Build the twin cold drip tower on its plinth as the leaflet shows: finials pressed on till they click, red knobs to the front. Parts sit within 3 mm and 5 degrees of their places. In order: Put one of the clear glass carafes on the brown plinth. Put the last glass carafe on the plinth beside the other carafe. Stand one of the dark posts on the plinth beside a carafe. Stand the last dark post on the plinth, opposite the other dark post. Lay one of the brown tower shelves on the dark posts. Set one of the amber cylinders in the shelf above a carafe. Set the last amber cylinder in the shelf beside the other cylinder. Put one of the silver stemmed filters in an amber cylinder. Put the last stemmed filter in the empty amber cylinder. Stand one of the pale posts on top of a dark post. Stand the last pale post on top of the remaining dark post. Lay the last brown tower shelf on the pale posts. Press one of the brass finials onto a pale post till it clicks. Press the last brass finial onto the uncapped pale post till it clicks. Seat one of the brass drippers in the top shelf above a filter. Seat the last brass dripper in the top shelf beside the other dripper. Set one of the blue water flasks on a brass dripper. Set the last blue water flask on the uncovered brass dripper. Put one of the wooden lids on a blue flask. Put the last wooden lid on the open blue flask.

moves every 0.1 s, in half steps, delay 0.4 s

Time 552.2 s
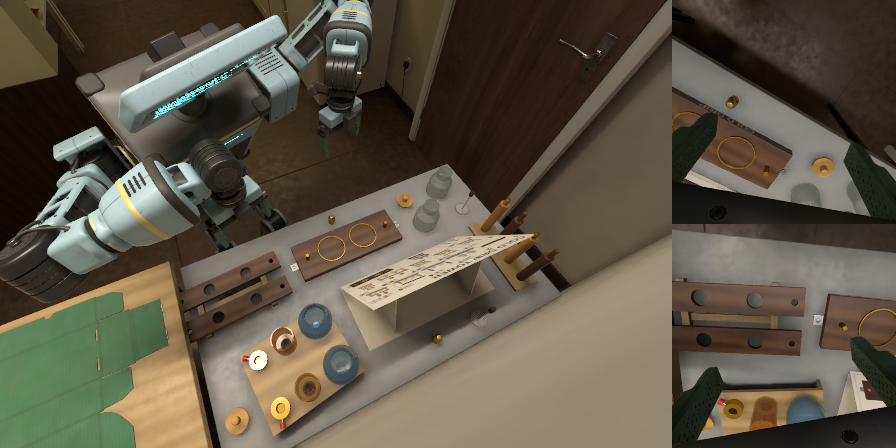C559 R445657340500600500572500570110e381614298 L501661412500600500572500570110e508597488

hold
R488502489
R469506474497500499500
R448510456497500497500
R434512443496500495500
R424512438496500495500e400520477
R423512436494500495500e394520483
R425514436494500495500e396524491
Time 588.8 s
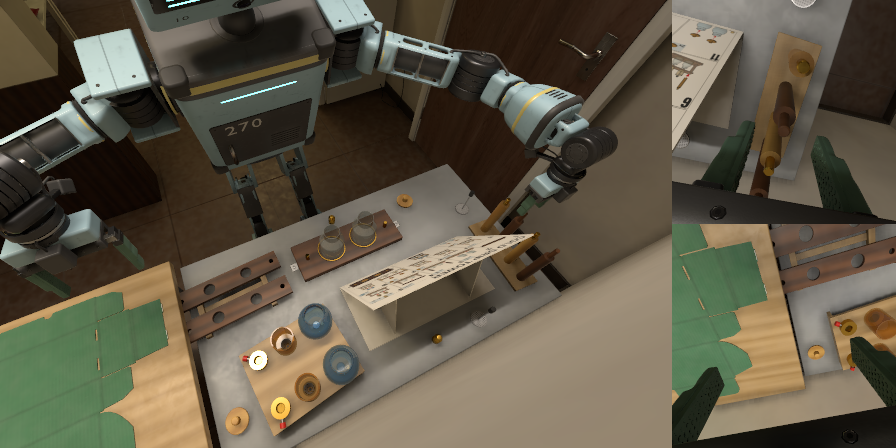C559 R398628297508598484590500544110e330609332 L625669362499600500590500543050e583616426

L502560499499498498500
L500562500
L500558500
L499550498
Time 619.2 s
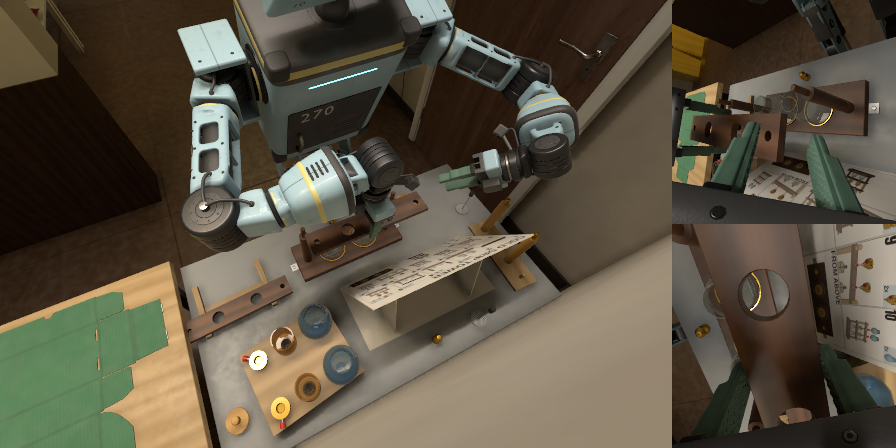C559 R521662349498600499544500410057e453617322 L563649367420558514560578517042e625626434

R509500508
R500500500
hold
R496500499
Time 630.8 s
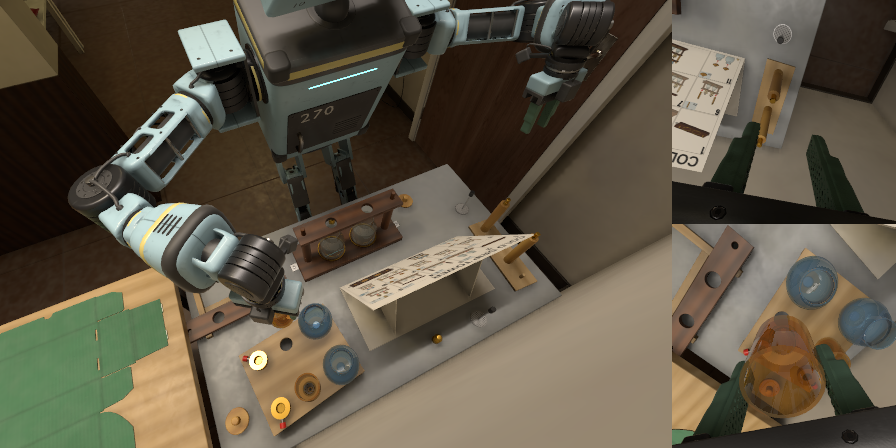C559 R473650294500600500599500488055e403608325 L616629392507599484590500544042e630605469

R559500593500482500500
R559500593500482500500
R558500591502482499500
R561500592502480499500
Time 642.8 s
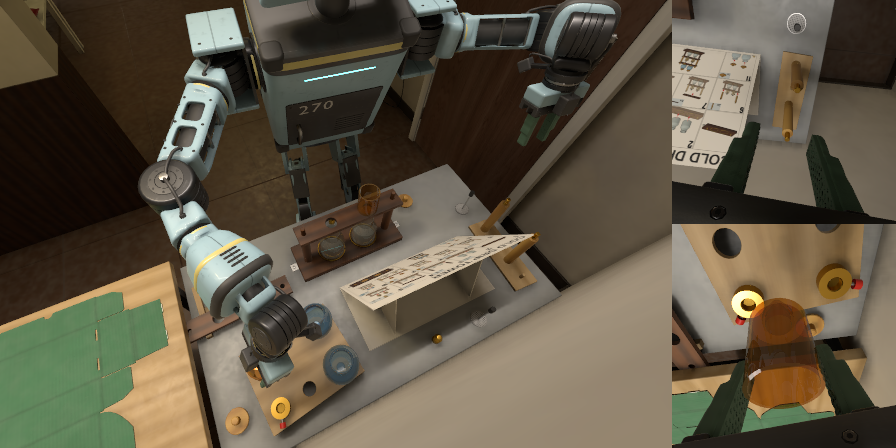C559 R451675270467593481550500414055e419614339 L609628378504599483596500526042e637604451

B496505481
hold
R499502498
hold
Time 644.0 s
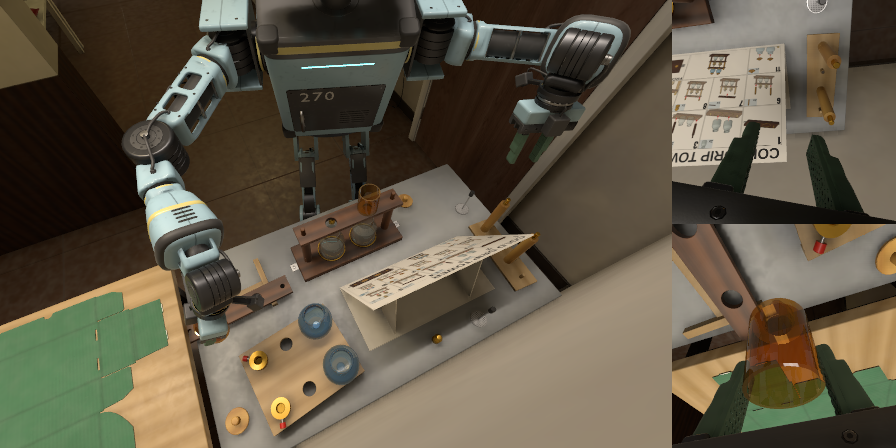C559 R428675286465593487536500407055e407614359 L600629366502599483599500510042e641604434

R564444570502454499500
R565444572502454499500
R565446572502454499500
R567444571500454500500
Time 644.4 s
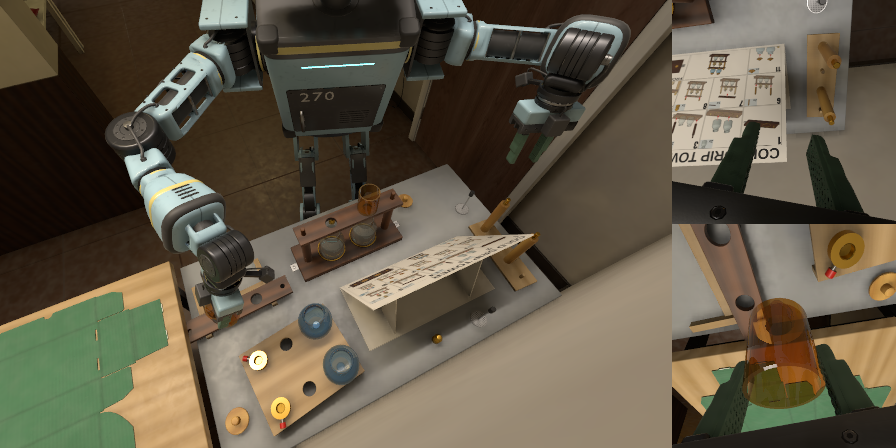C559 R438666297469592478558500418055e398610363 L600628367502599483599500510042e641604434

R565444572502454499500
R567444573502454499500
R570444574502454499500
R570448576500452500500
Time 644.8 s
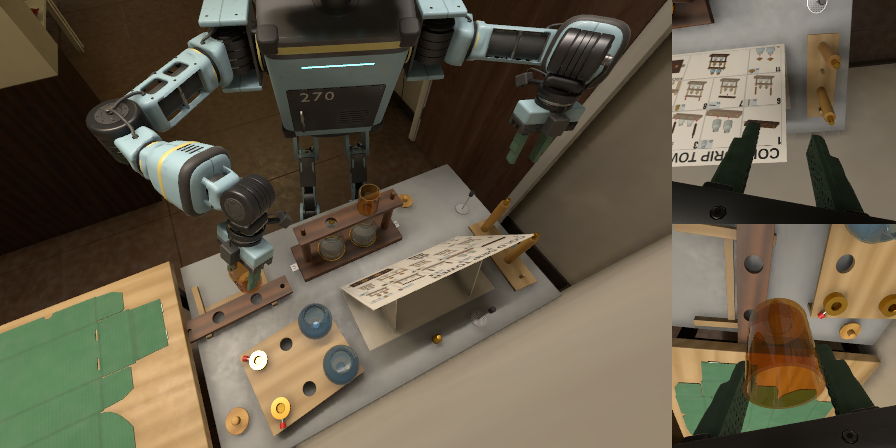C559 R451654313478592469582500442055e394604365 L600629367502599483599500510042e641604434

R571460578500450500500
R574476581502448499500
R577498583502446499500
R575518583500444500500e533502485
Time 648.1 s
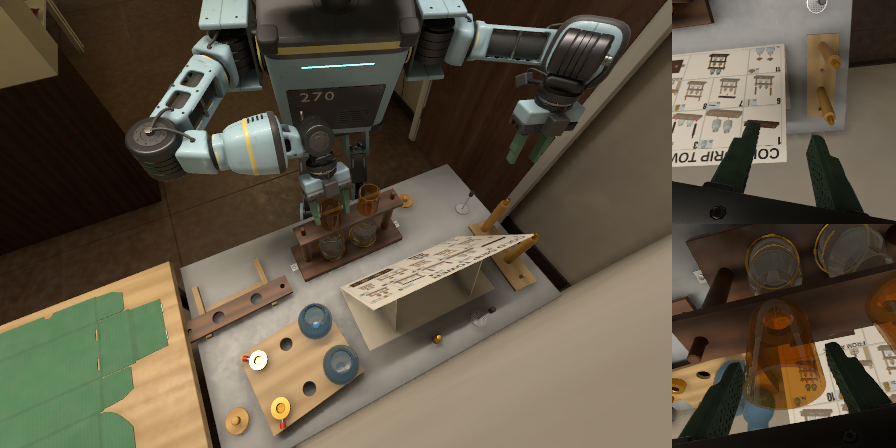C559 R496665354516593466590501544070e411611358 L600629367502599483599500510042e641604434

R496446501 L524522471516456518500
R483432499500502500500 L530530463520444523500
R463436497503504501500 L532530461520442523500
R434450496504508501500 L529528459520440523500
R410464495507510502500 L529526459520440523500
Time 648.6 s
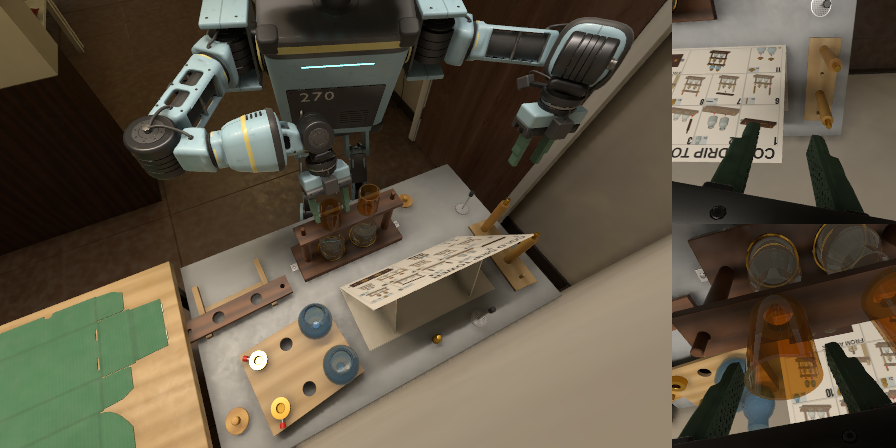C559 R496660354516593466590500544070e411608358 L603631364498599488596505526042e640605432

R399472492507512502500 L529528459521442525500
R399472492507512502500e410482554 L528528457521442525500
R400474494507512502500 L528530457520442523500
R400472494507512502500 L529530459519442521500
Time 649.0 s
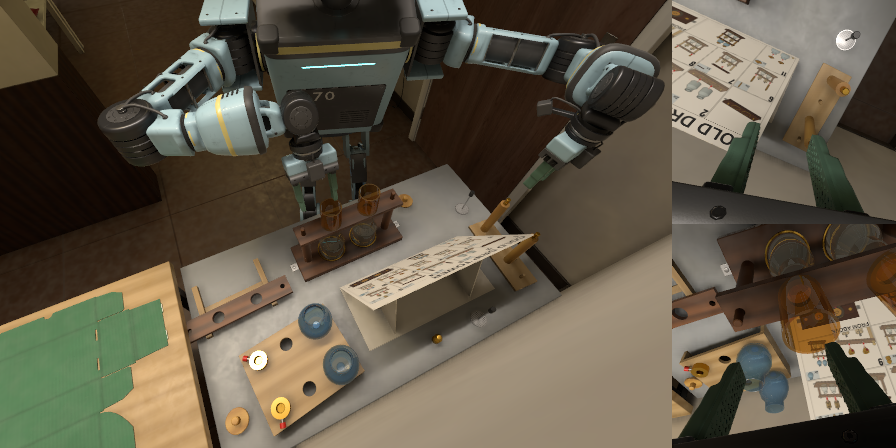C559 R483649353514594468592500539070e398602363 L610637355483599500574513566042e639607426

R400474494507512502500 L525532460520442523500
R400474494507512502500 L525532460520442523500
R400474494508512504500 L523532461516444522500e493508483
R398472495508512504500 L521534462507446523500
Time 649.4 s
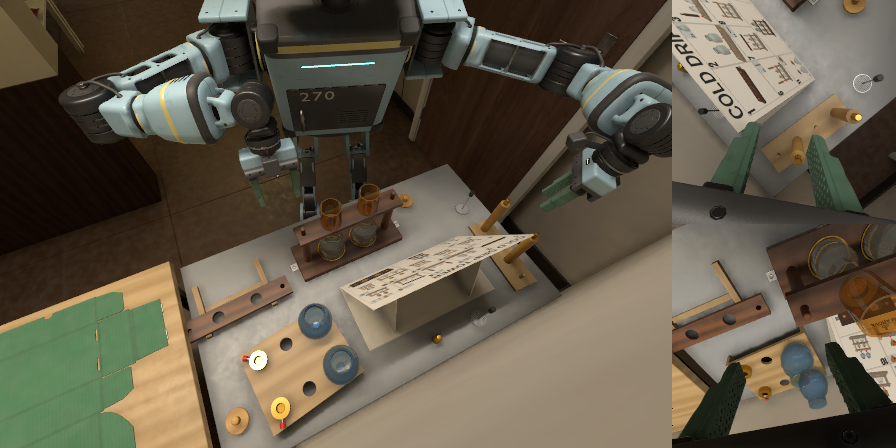C559 R461643351510595472595499531070e379599376 L616643346465594503536510593042e636610419

R400472494507512502500 L522530464498450521500
R400472494507512502500 L521528466494452521500
R400474494507512502500 L521530466492454519500
R404474495507512502500 L521530466490454520500
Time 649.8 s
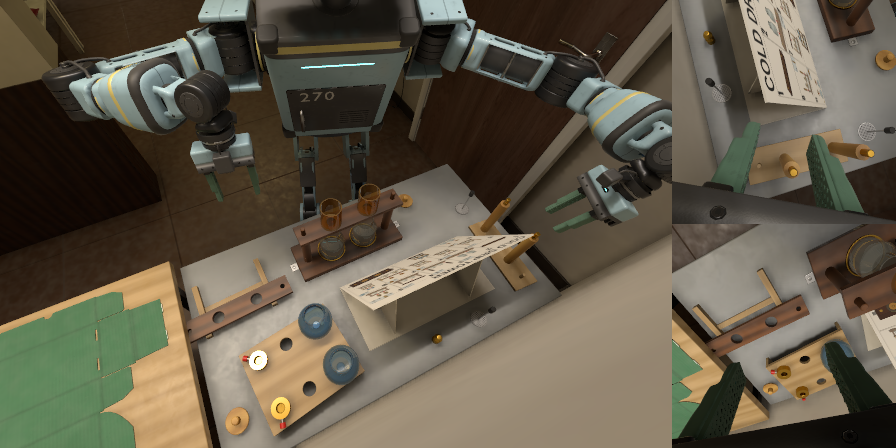C559 R439637350507597476597499522070e365600391 L621651338449586495493502600042e634613416

R419478496507510502500 L521532466490454520500
R440484496505508503500 L521532466490454520500
R468492498 L519532469492454519500
L519530473491458518500
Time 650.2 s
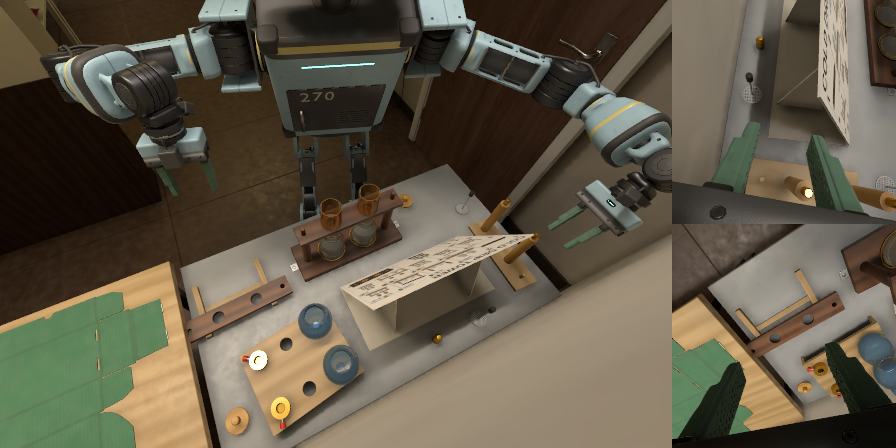C559 R418631349504598481599499514070e357601405 L625657330442577471459503591042e636617420

L512518486495474510500
hold
hold
hold
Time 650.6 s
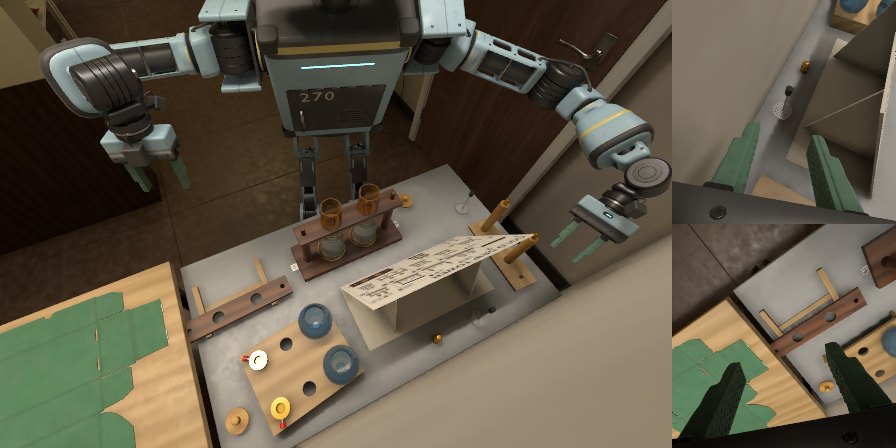C559 R410629348503598483599499510070e356601409 L629664324446566448431500572042e637621426

hold
hold
R502500499
R501500497
hold
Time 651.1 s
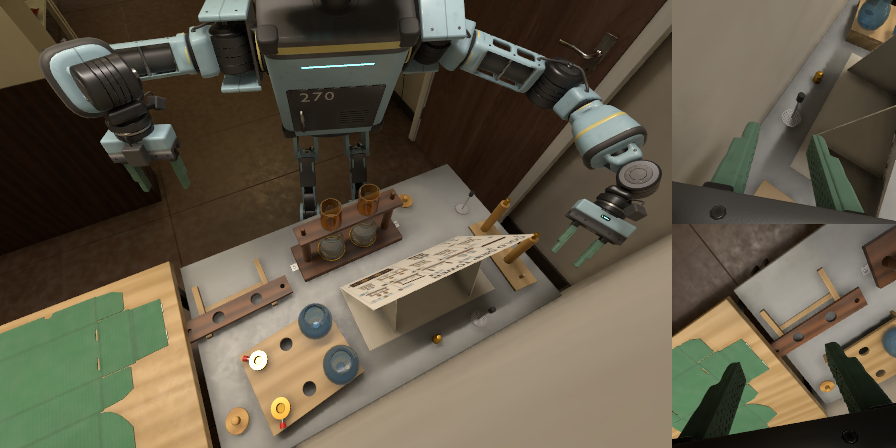C559 R410629348502598483599499510070e356601409 L630665323447565445428500570042e637621427

hold
hold
Le501492497
L499500498e501484497
L501500497498500501500e503480497
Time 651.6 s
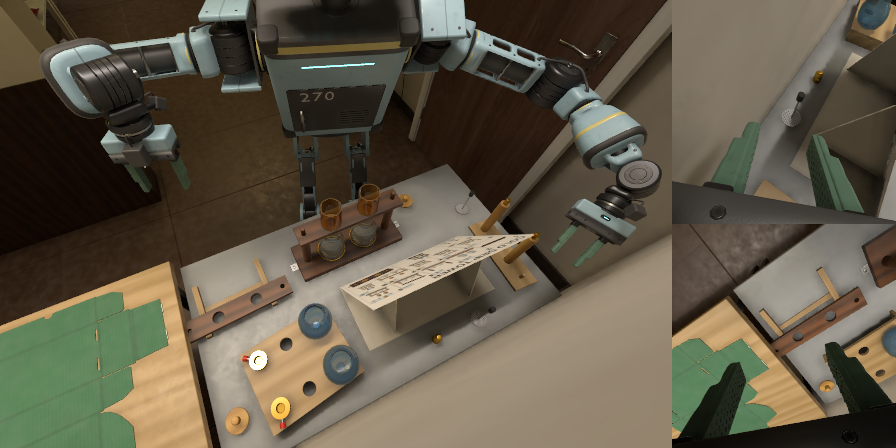C559 R410629348502598483599499510070e356601408 L630665323447565445428500570042e637621427

R500500500e501494502 Le504480499
L500500500
Le501480497
hold
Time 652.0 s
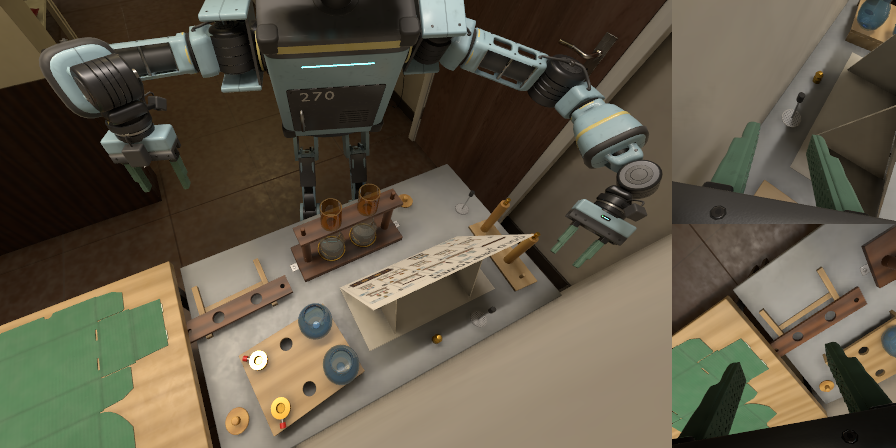C559 R410629348502598483599499510070e356601408 L630665323447564445428500570042e638619427

Le501478497
hold
Le501480496
Le500478494
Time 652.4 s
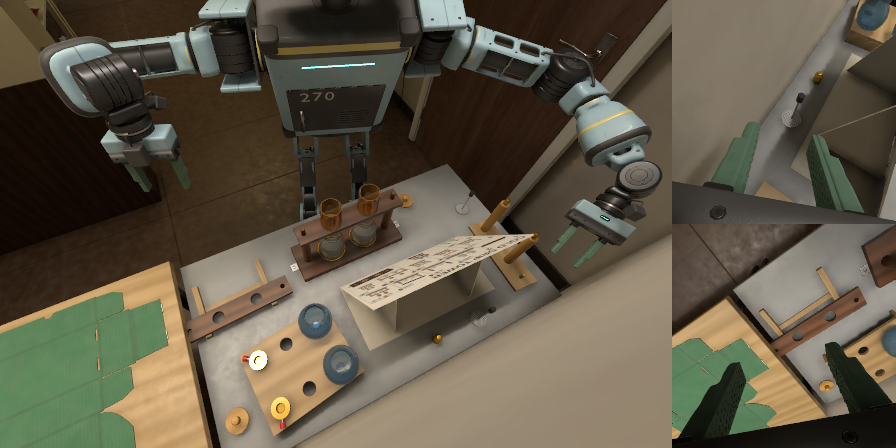C559 R410628348502598482599499510070e356599409 L630664323447564445428500570042e638615426

hold
Le499488498
hold
L500498500
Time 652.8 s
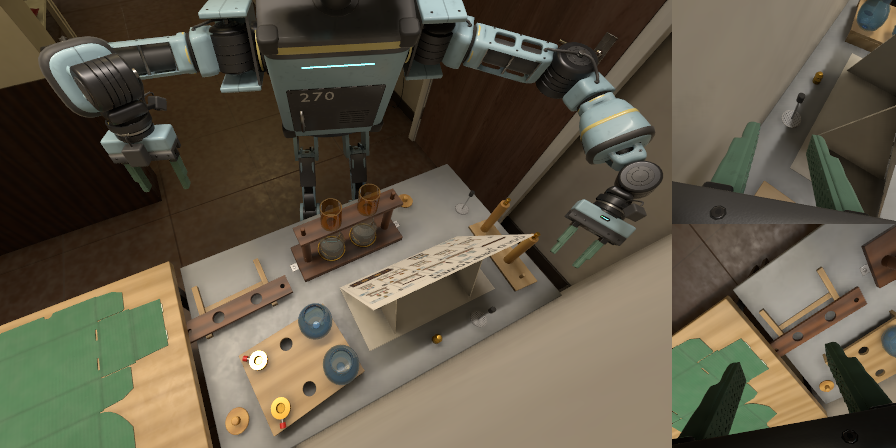C559 R410628348502598482599499510070e356600409 L630665323447564445428500570042e638611425

hold
hold
L488516489
L475532481
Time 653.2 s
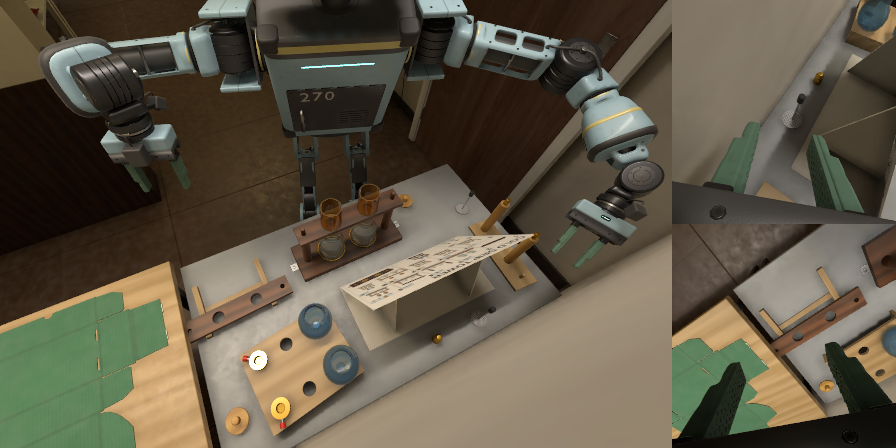C559 R410629348502598483599499510070e356600409 L630665323447564445428500570042e638609425

L467540475
L467540475e490528474
L464542474e487534479
L465546475e486536475
L466544473e483532474
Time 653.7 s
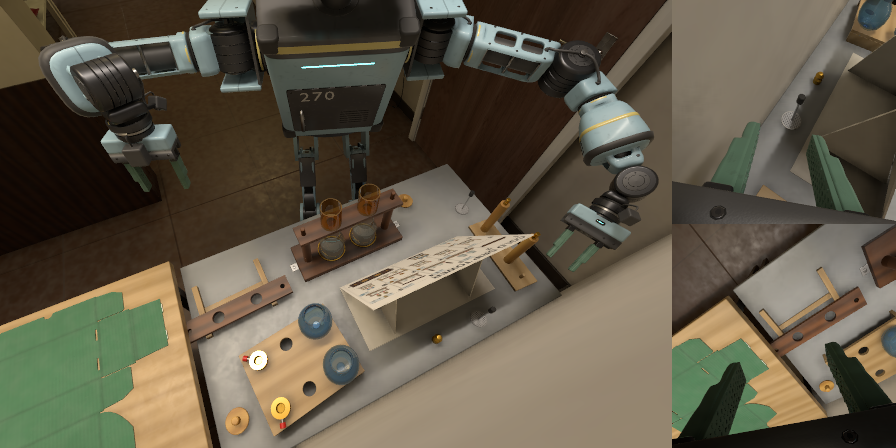C559 R410629348502598483599500510070e356600409 L626669321447564445428500570042e637611421

L467542475e483528474
L467538477
L475532481
L486520488
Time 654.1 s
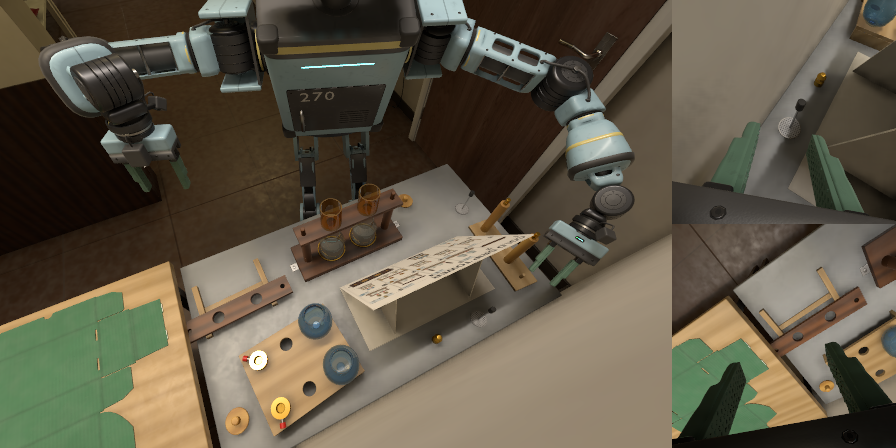C559 R410628348502598483599500510070e356600409 L619679315446564445428500570042e634619416

hold
hold
hold
hold
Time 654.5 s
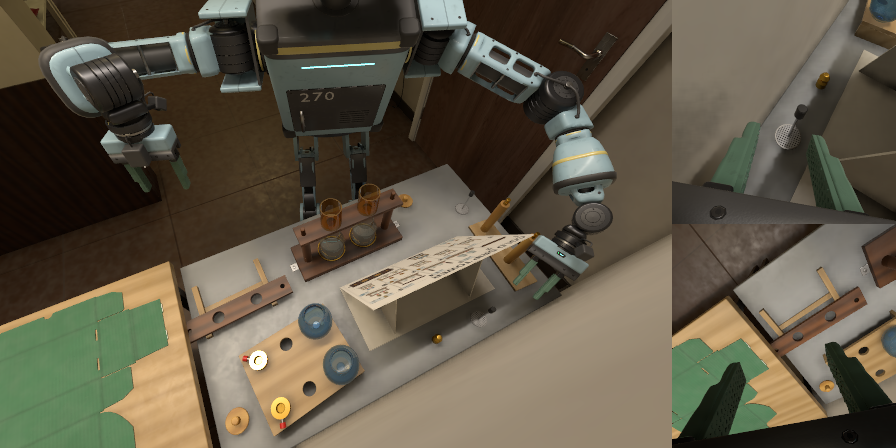C559 R410629348502598483599500510070e356600409 L613686311446564445428500570042e631623412

L485514492
L467528483
L457538478502500499500
L457538476e476530476
L455540479e474536479
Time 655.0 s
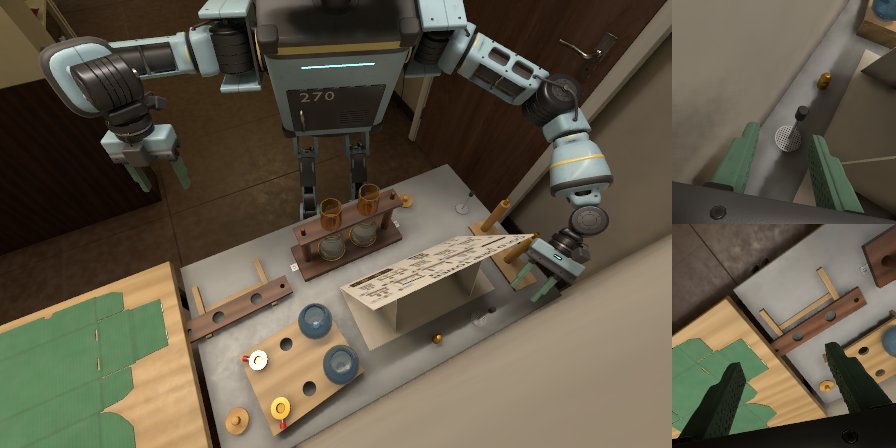C559 R410628348502598483599499510070e356600409 L612687310447564445428500570042e630623411

L460538479
L465530482
L472522486
L485512492
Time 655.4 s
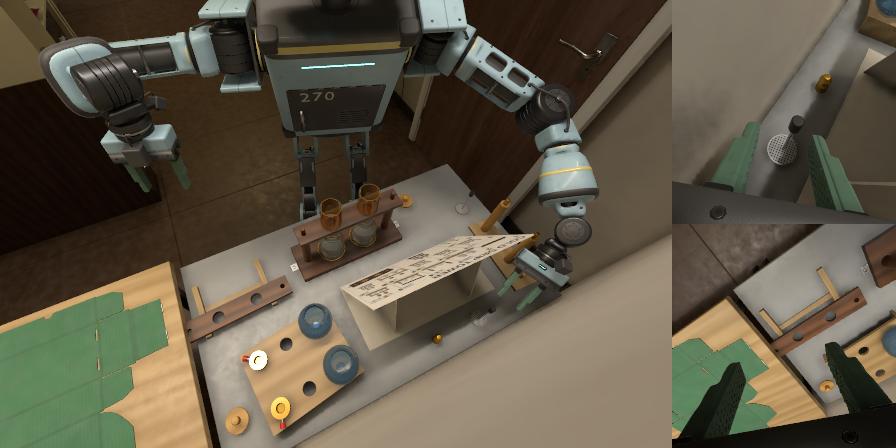C559 R410629348502598483599500510070e356600409 L603695306447565446428500570042e625630406

hold
hold
L503500501500500500460
L500500500500500500460
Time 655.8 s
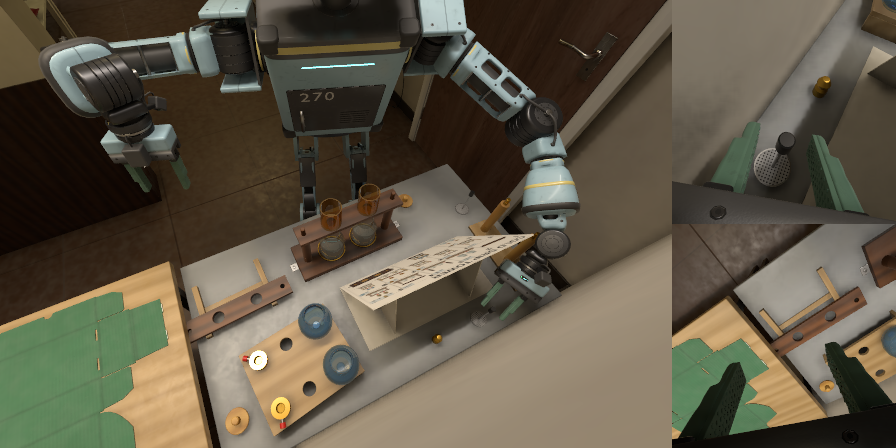C559 R410629348502598483599500510070e356600409 L596701302447565445428500570042e621633402

L500500500500500500465
hold
hold
hold
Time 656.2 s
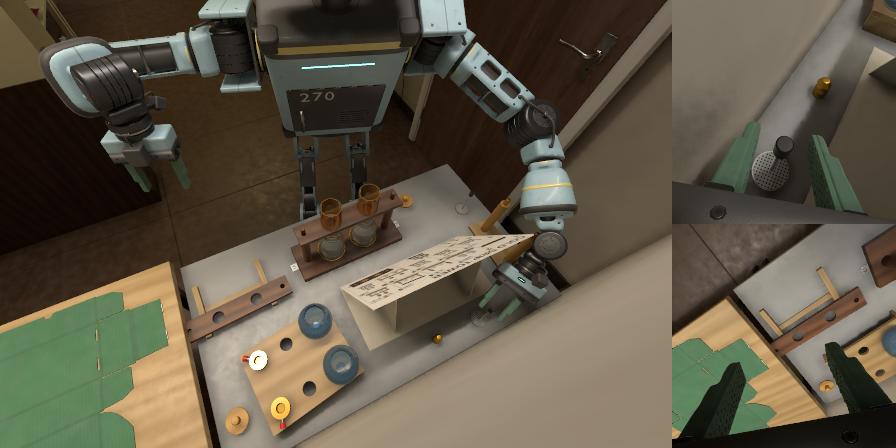C559 R410628348502598483599499510070e356600409 L596701302447565445428500570028e621633402

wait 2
L513484506
L525466513
L538456519
L543458522
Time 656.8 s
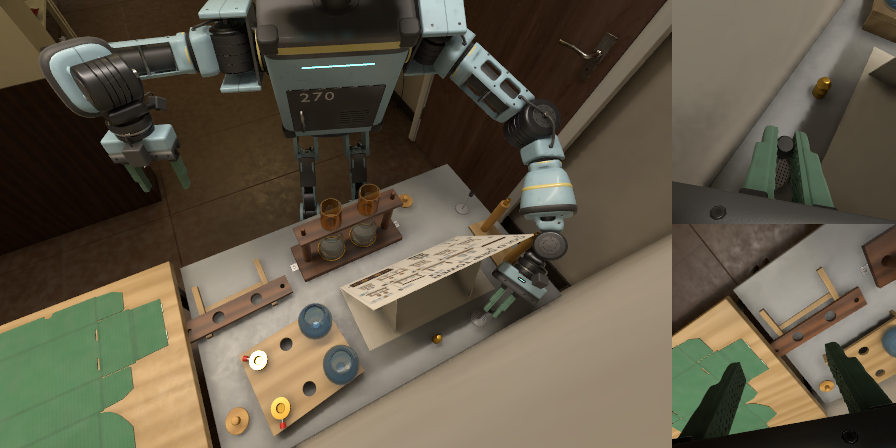C559 R410629348502598483599499510070e356600409 L596701302447565445428500570013e621633402

L546460525501500502500
L546460525
L544456526
L545452530
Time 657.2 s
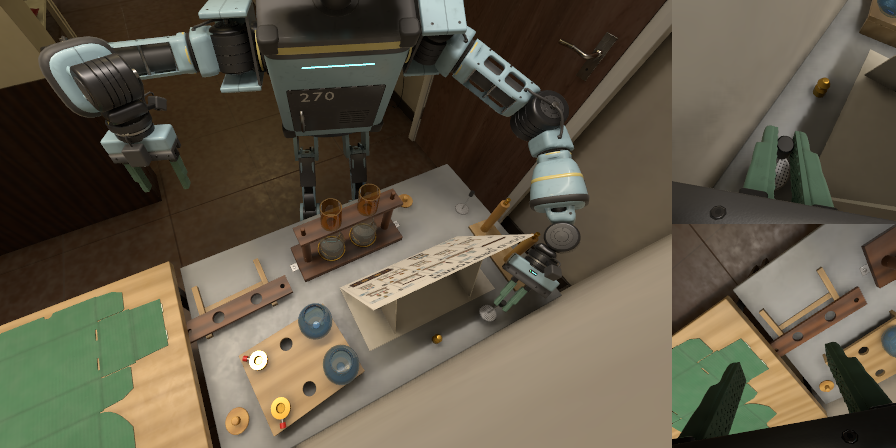C559 R410628348502598483599499510070e356600409 L604693306447565445428500570013e626629407

L544448534e527466538
L544444539e525464540
L542440541e525466545
L542438539
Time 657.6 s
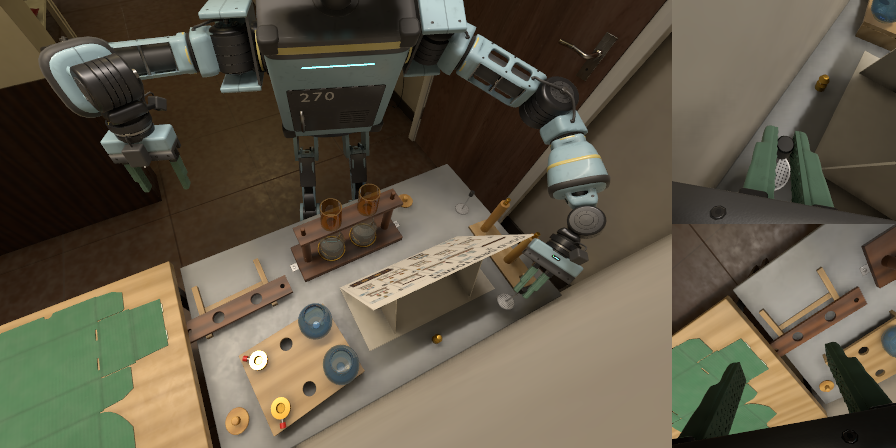C559 R410629348502598483599499510070e356600409 L613684312447564445428499569013e632624414

L536434535500504500500
L527420527500508500500
L512410519500514500500
L503396510500518500500
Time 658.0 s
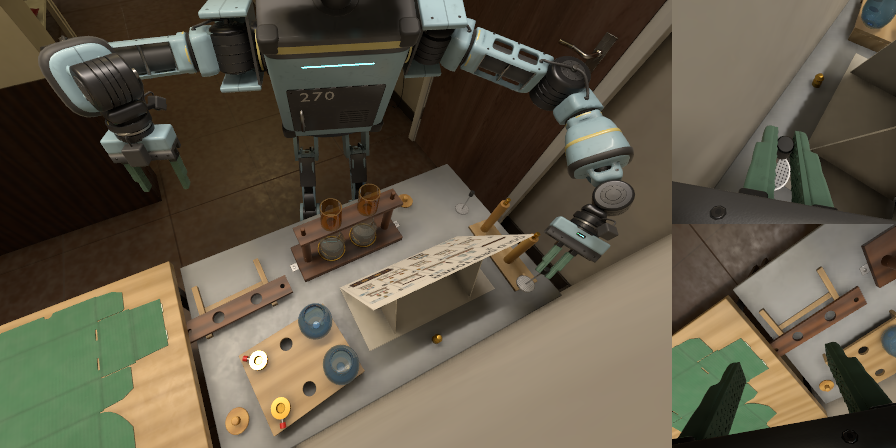C559 R410629348502598483599499510070e356600409 L623671320447565445428499569013e637617423

L495392506500522500500
L489394506500522500500e492468475
L475398508500524500500e491466471
L458402513500526500500e492468473
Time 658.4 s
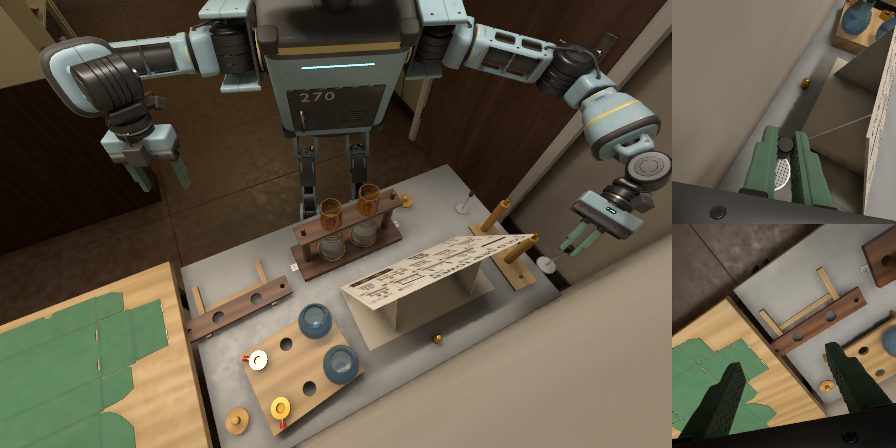C559 R410628348502598483599499510070e356600409 L626651324442564450435500576013e639611426

L435424519500528500500e494478487
L413444523498528501500e498486494
L402470527500526500500e501494502
L396486529501522502500e502496508
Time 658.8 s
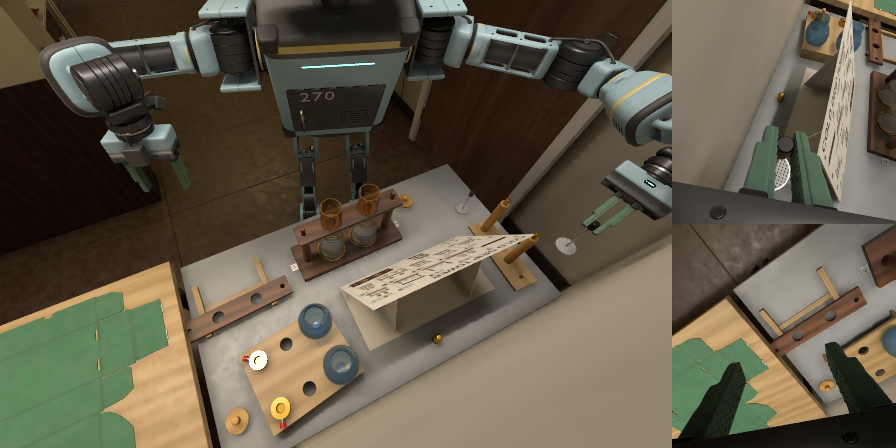C559 R410629348502598483599500510070e356600409 L621629326434565461449500586013e637604421

L396498529501520502500
L394498530500520500500
L393502528500522500500
L393502528501522502500
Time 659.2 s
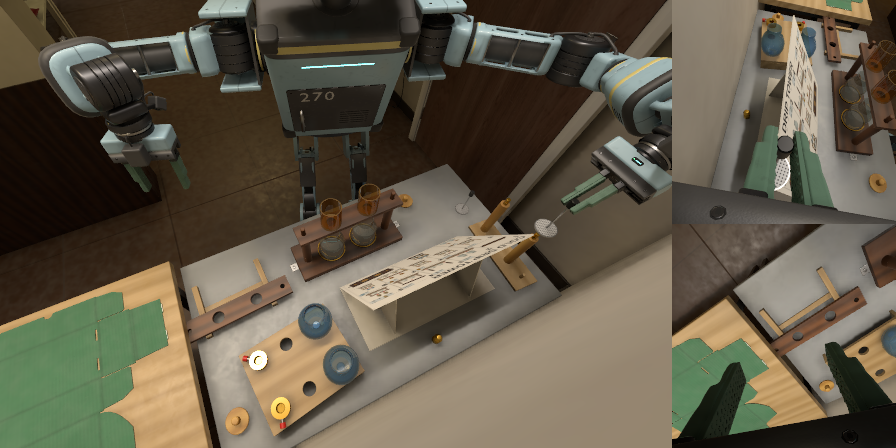C559 R410629348502598483599500510070e356600409 L601621331428565474466500594013e637602421

L393500528501520502500
L394500530500520500500e487494473
L394502530500520500500e486494471
L395502527500520500500e482498464
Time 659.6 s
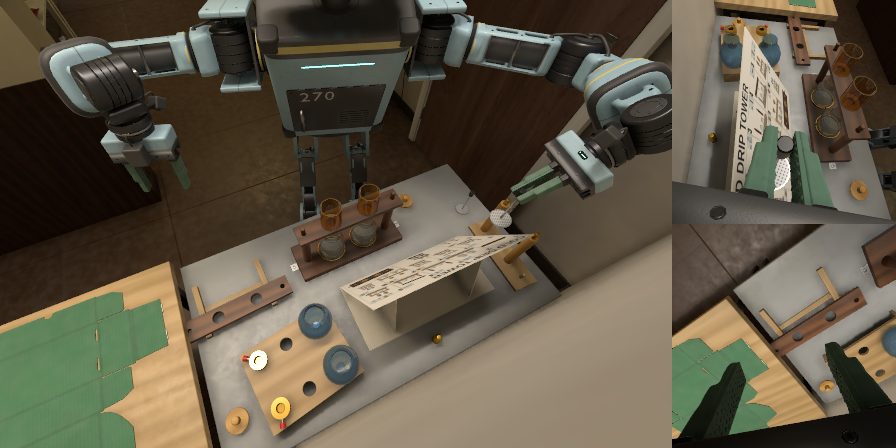C559 R410629348502598483599500510070e356600409 L578621338425564486481500598013e636603419

L395508527500522500500e475498453
L397506526498522501500
L396516529500520500500
L396520529500520500500
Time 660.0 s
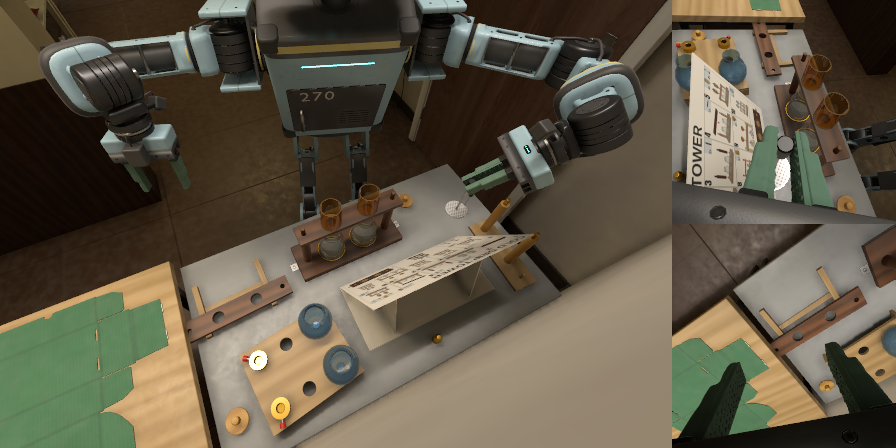C559 R410629348502599483599500510070e356600409 L555622344424564497496499600013e633602412

L398522528501520502500
L402528527501520502500
L402532527500520500500e448504443
L403532527500520500500
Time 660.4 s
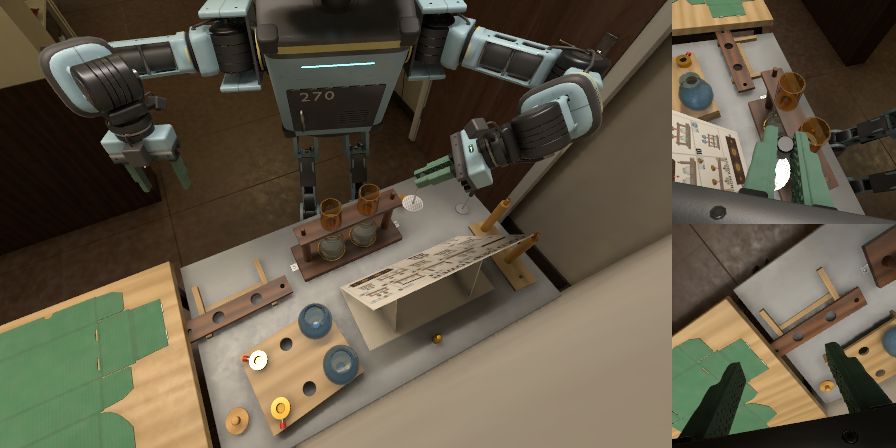C559 R410629348502598483599500510070e356599409 L532625350424564509512500599013e626602401

L421526521500516500500
L442520514500512500500
L470512510
L490504503
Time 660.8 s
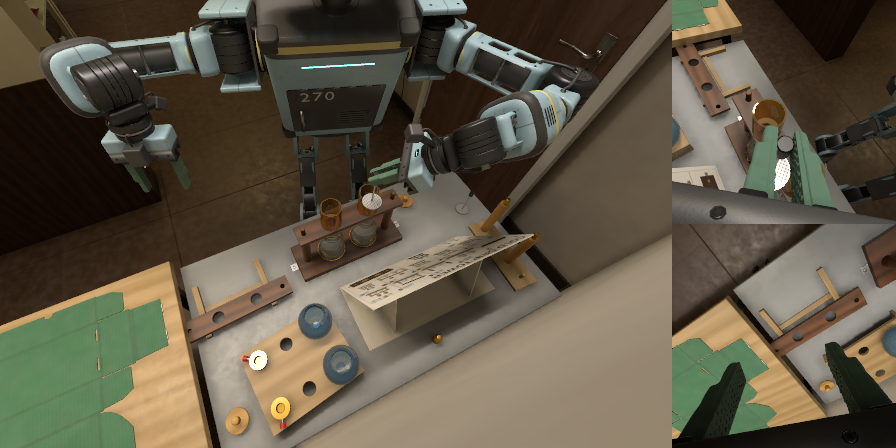C559 R410629348502598483599500510070e356600408 L511631356426564521527500596013e615604389

hold
hold
L480502496
L460504494
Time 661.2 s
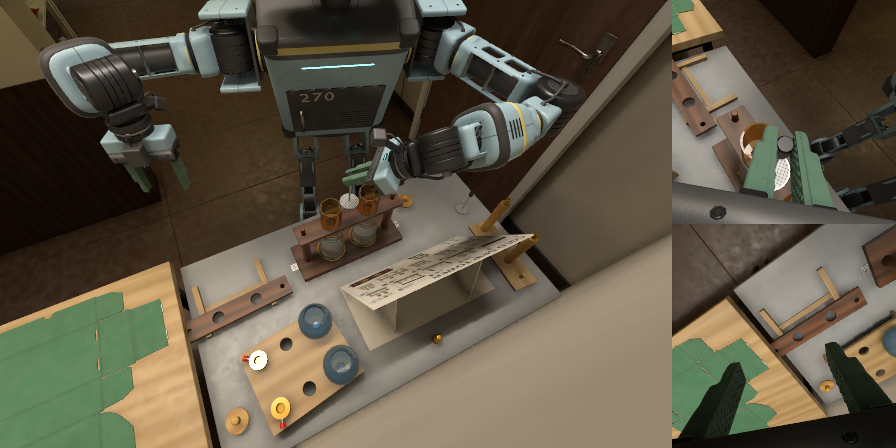C559 R410628348502598483599500510070e356600409 L503634358427564525532500595013e609606384

L451506492
L456506493
L471512495501500502500
L487518498
